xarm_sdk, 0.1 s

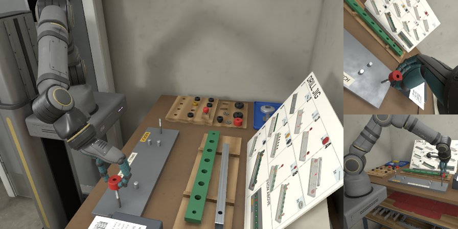R 397 -369 106, 0 0 -100, 100 -3 0, 25, tips 14 18 105, 20 56 105, 6 55 105. Base. Camera 666 -793 534, -25 84 -48, 96 26 -4
arm.set_servo_cartesian([397.4, -368.6, 106.3, -180.0, 0.2, 88.2])
arm.set_gripper_position(264)
arm.move_thumb(13.8, 18.1, 104.7)
arm.move_index(20.4, 55.9, 105.0)
arm.move_middle(5.7, 55.5, 105.0)
base.move(0.0, 0.0, 0.0)

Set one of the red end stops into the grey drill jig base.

arm.set_servo_cartesian([398.4, -368.6, 103.0, -179.9, 0.2, 88.2])
arm.set_gripper_position(109)
arm.move_thumb(14.8, 30.3, 102.4)
arm.move_index(19.5, 49.9, 103.3)
arm.move_middle(5.4, 49.9, 103.1)
base.move(-0.1, 0.1, 0.0)
